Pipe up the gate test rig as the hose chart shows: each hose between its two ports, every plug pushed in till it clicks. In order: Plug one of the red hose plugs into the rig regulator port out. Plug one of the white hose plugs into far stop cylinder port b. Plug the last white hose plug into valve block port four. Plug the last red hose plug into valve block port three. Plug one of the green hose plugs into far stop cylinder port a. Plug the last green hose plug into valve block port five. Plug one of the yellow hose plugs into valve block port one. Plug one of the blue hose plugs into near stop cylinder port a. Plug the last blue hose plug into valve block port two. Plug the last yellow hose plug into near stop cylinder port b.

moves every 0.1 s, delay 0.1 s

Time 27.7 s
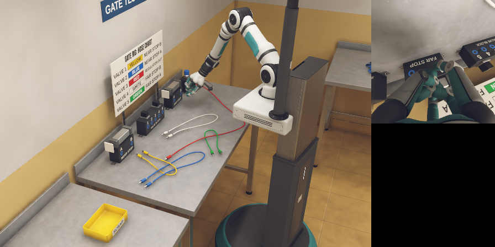C531 R504799828442581491420441487017t500521612i513496647m485484586r503494630l487496647e573666781

R481498448500486499500
R481499448500485499500
R482499448500485499500
R482499448500486499500
R482499447500486499500
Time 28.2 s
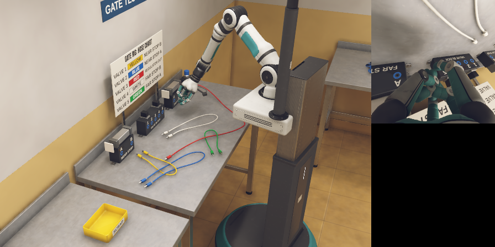C531 R495799802448582478424443467016t500521612i513496647m485484587r503495630l487496647e566663773

R482499447500486499500
R482499448500486499500
R482499449500486499500
R483501452500487499500
R485503457500488500500
